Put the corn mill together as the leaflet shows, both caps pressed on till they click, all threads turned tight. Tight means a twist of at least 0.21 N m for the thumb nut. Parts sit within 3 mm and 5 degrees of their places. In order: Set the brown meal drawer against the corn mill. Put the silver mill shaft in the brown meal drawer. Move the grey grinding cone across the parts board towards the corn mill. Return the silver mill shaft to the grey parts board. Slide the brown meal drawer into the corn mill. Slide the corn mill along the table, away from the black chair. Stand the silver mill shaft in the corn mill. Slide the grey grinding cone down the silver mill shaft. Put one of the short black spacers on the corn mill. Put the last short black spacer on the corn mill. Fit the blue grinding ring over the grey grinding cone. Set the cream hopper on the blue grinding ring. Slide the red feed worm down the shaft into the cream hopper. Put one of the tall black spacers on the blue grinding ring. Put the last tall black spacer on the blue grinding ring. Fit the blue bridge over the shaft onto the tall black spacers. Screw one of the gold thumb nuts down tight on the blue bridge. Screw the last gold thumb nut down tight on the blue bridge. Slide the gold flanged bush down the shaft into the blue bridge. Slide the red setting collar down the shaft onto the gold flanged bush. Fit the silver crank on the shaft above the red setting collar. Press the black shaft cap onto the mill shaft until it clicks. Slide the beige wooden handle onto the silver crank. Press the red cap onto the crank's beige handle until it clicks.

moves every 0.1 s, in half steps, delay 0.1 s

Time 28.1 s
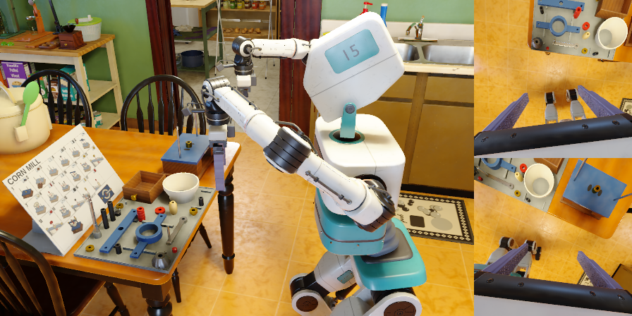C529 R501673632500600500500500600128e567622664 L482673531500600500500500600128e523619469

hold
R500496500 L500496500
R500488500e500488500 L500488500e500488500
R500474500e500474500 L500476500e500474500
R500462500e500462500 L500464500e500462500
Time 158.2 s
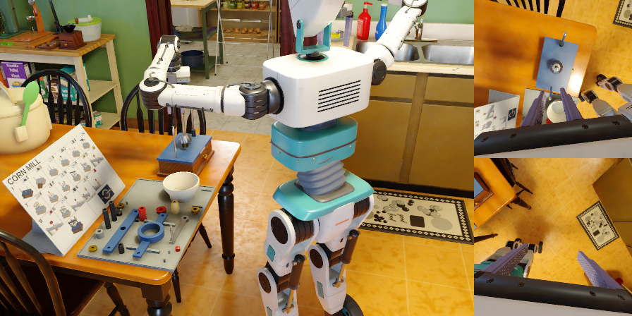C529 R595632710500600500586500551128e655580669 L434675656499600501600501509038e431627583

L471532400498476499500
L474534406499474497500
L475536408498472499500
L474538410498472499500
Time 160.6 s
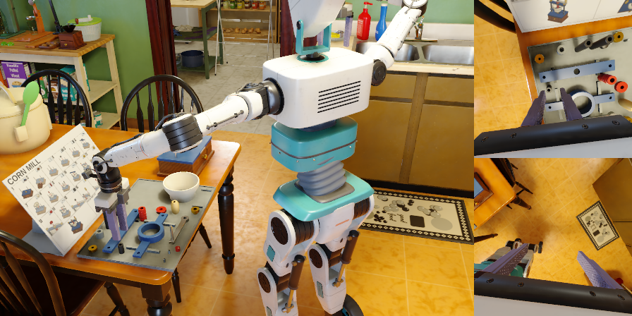C529 R595632710500600500586500551128e655581669 L400726531500600501526499597038e461624504

hold
L500500500500500500500
hold
hold
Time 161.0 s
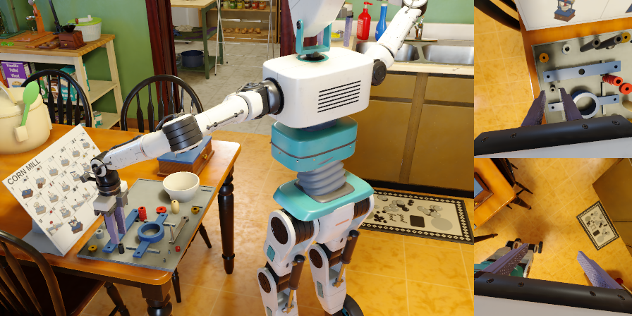C529 R595632710500600500586500551128e655581669 L400726530500600500524500597038e461624504

L498516499
L498534499
L498542499
L498540499
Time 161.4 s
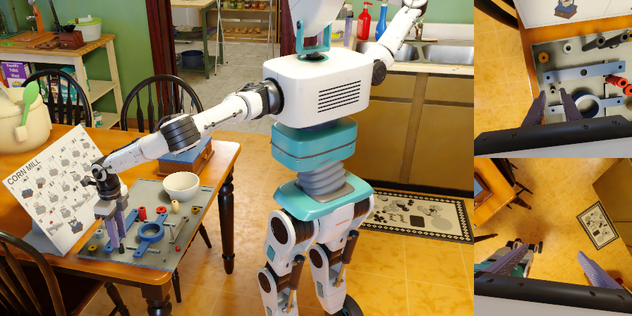C529 R595632710500600500586500551128e655581669 L400731529500600500524500597038e460625505

L500530500
L500520500
L500510500
hold
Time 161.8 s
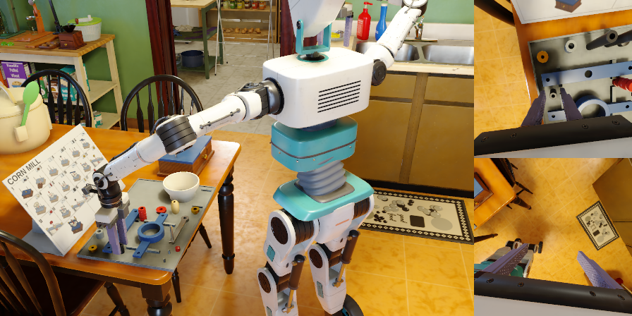C529 R595632710500600500586500551128e655581669 L399737529500600500524500597038e457626507

hold
L500500500500500500462
hold
hold
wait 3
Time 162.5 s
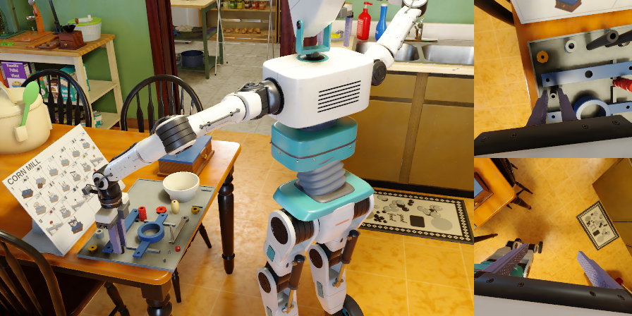C529 R595632710500600500586500551128e655581669 L399737529500600500524500597018e457626507

hold
hold
L500478500
L500454504
L507444518500506500500
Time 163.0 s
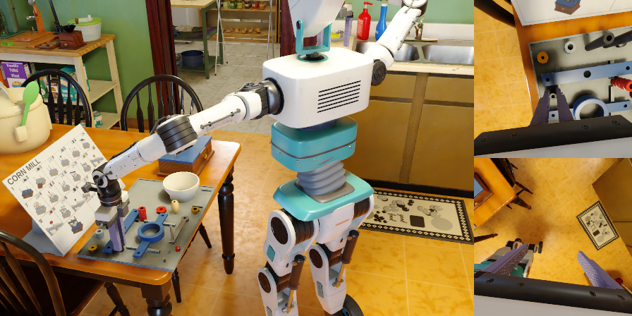C529 R595632710500600500586500551128e655581669 L399736530500600500524500597017e457626507

L513444536500512500500
L519448563500520500500
L523454582501524498500e497498503
L525458592499528497500e491504507
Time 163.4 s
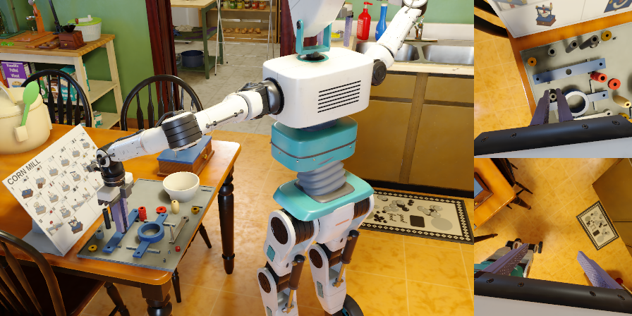C529 R595632710500600500586500551128e655581669 L402722540499600500535500594017e461622505

L525458592500528500500
L526458590500528500500
L527458593501528498500
L525458592501528498500
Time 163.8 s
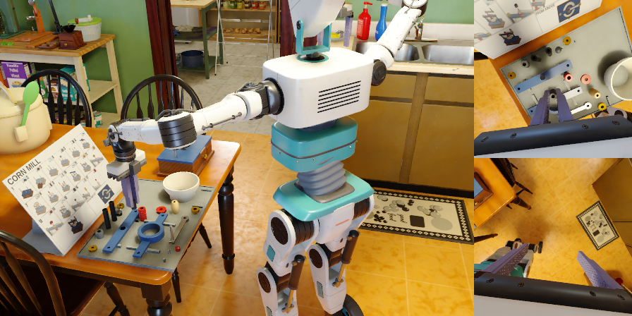C529 R595632710500600500586500551128e655581669 L408713560499600500554501584017e458623507

L525456592501528498500
L525456592501528498500
L527458593500528500500
L528458591500528500500
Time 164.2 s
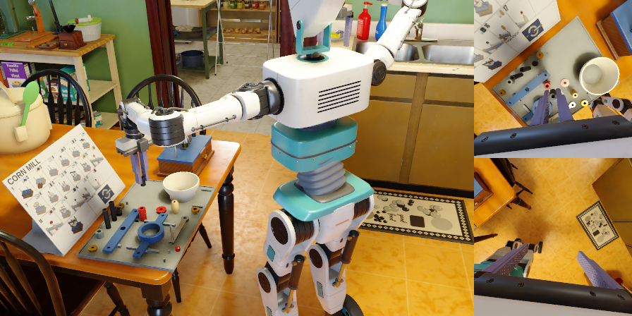C529 R595632710500600500586500551128e655581669 L413703580500600500571500571017e450625514

L526456590501528498500
L525456592501528498500
L525458592500528500500
L525458592500528500500
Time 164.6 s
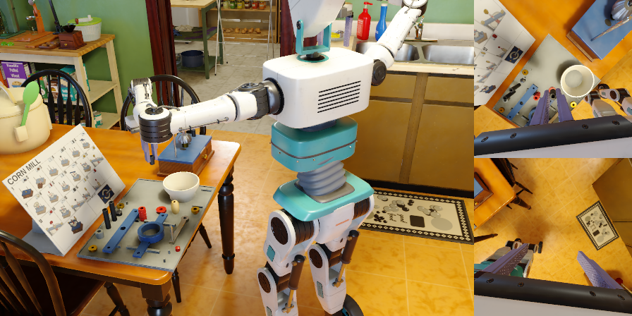C529 R595632710500600500586500551128e655581669 L419694600500600500584500554017e441628526

L525456592500528500500
L525456592500530500500
Re500500500 L525458592502528501500e474496589
L526458590502528501500
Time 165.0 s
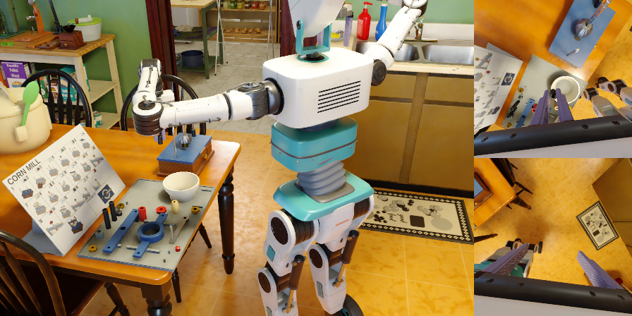C529 R595632710500600500586500551128e655581669 L424684620500600499594500534017e432631545

L524456589500528500500
L525460587500526500500
L524464580502524501500
L517472560502520501500
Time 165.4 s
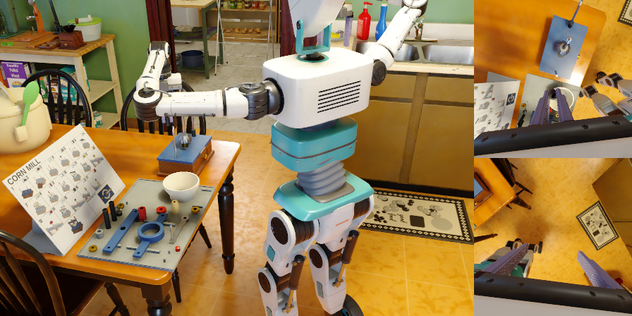C529 R595632710500600500586500551128e655581669 L429676637500600499599500517017e429628565

L510480542500514500500
L504490521
L501496507
L500500500502500501500
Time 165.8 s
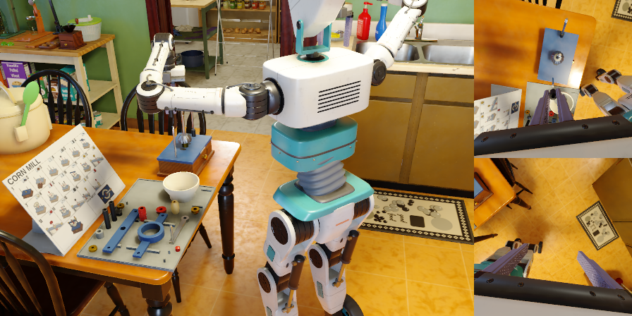C529 R595632710500600500586500551128e655581669 L431671647500600499600500506017e430627576

hold
hold
L499522502
L501544503
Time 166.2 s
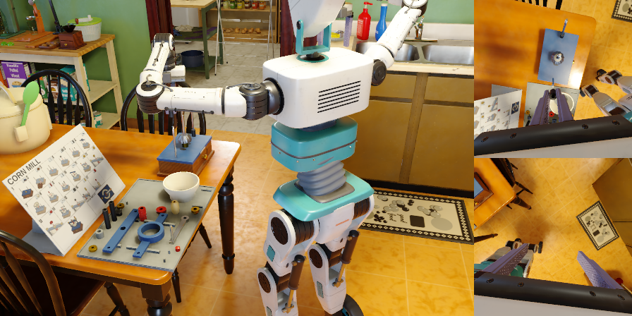C529 R595632710500600500586500551128e655581669 L431672647500600500600500506017e429627576

L500548500
L500540500
L500532500e499504493
L500530500
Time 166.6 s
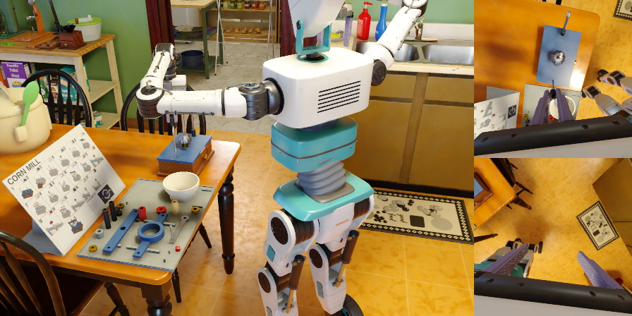C529 R595632710500600500586500551128e655581669 L432681647500600500600500506017e429630575

L500540500
L500556500
L500566500
L498570499
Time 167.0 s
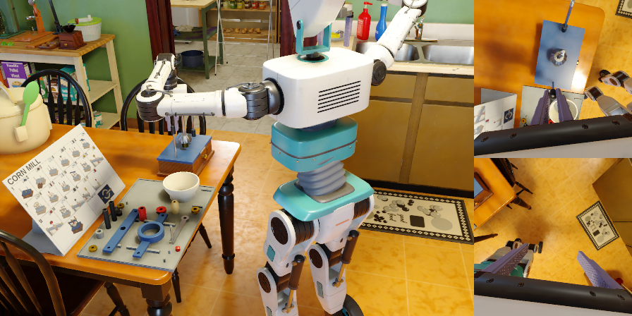C529 R595632710500600500586500551128e655581669 L432692647500600500600500506017e429633573

L499572497
L499574497
L499572497
L499566497
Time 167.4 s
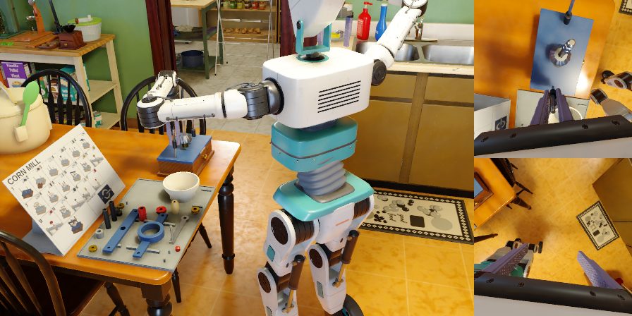C529 R595632710500600500586500551128e655581669 L431707647500600500600500506017e430638572

L499550497
L499534497
L499516497500500500500
hold
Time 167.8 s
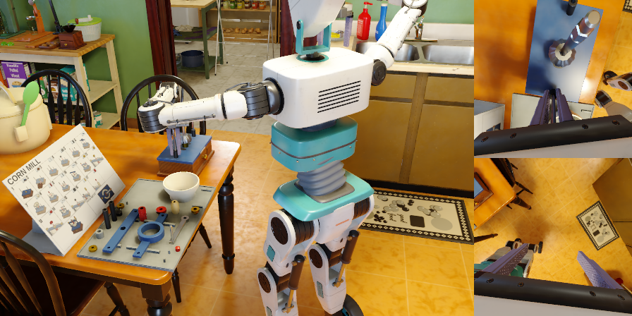C529 R595632710500600500586500551128e655581669 L431717647500600500600500506017e430642572

hold
L499502497498500499515
hold
hold
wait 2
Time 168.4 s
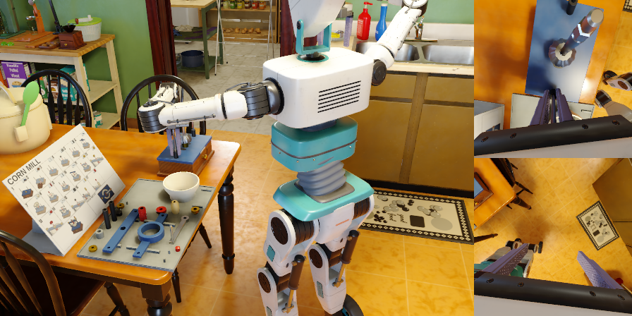C529 R595632710500600500586500551128e655581669 L431717647500600500600500506017e430642572

hold
hold
hold
hold
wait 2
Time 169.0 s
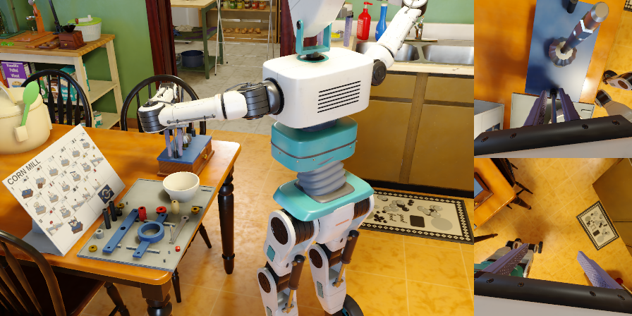C529 R595632710500600500586500551128e655581669 L431717647500600500600500506032e430642572

Le499494502
L500498500
L500498500
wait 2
L500476500
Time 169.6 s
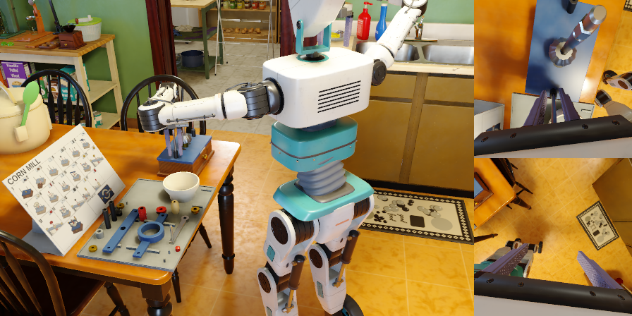C529 R595632710500600500586500551128e655581669 L431717647500600500600500506032e430642572

L500450500
L500428500
L500414500
L500406500
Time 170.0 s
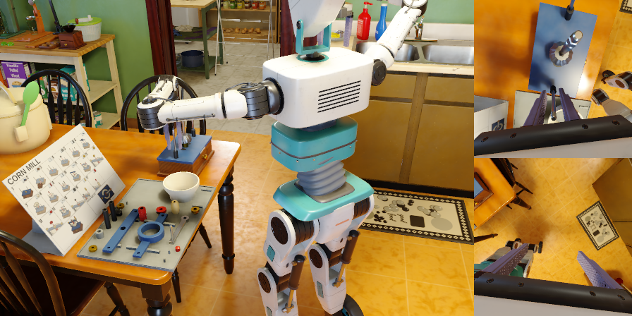C529 R595632710500600500586500551128e655581669 L431707647500600500600500506032e430639572

L499406497e498466505
L500410489e497462497
L498420475500500500540e498470484
L494460443500500500540
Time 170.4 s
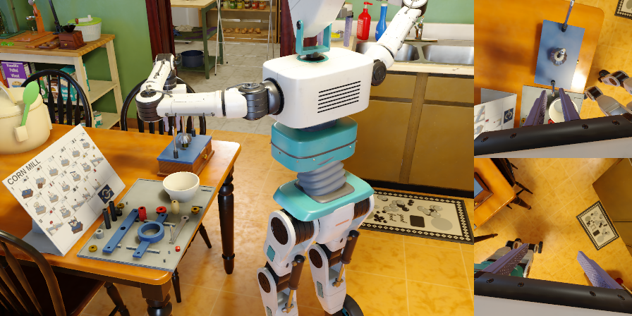C529 R595632710500600500586500551128e655581669 L431687646500600500600500506032e429631572

L489504415498500499540
L487532400498498499540
L488544403500498500540
L491548406500500500528
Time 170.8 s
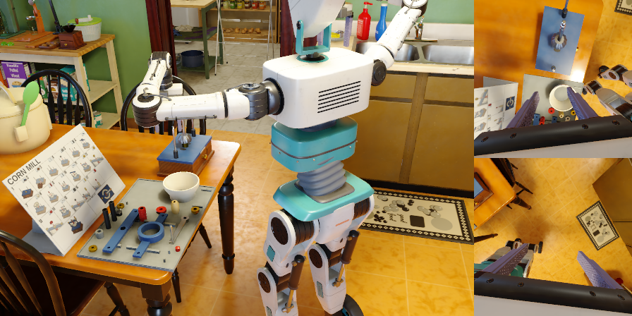C529 R595632710500600500586500551128e655581669 L429685630500600500600500507080e430631556

L491546406
L489546406498498499500
L489548406
L489548406
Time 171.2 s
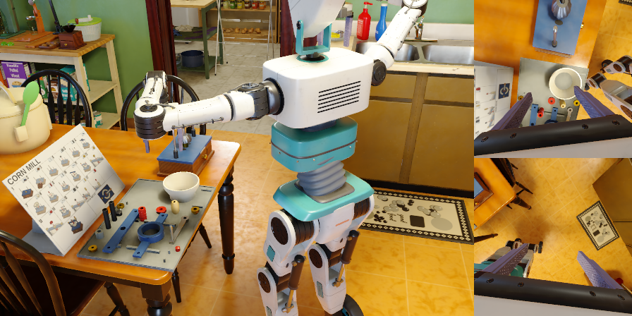C529 R595632710500600500586500551128e655581669 L427695609500600500600500507108e436630535

L489546406
L489546406500498500500
L489546406e551482439
L489546406
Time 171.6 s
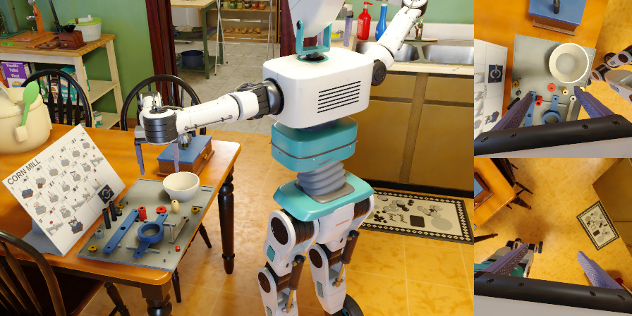C529 R595632710500600500586500551128e655581669 L425705589500600500600500508108e447625518

L489546406500498500500
L490546404
L488546407
L489544410
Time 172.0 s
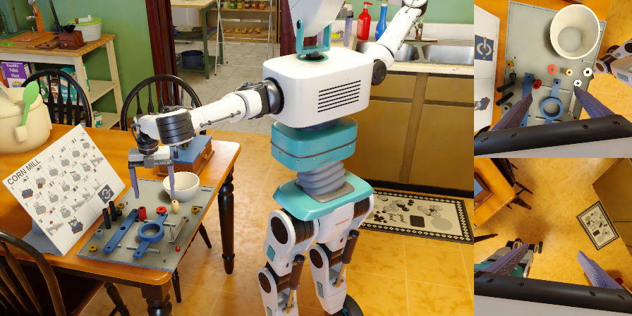C529 R595632710500600500586500551128e655581669 L423716568500600500600500509108e458621507

L490540417e535492476
L493532436
L495520456499498502500
L497510477
